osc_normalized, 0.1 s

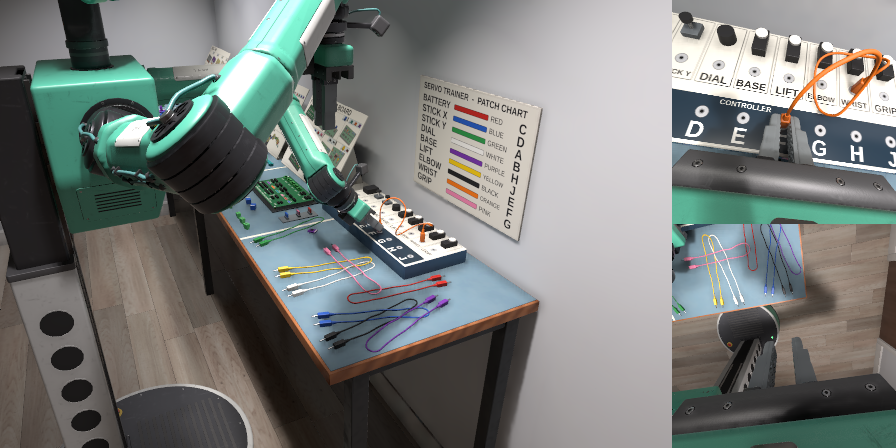R 373 -409 454, 0 0 -100, 0 -100 0, 19. L 665 -107 61, 71 0 -70, 1 -100 1, 10. Base. Camera 27 -1152 669, 40 80 -44, 90 -44 0

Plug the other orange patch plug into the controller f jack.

[0.000, 0.000, 0.000, 0.000, 0.000, 0.000, 0.65, -0.005, 0.002, 0.001, 0.004, -0.006, 0.002, 0.55, 0.000, 0.000, 0.000]
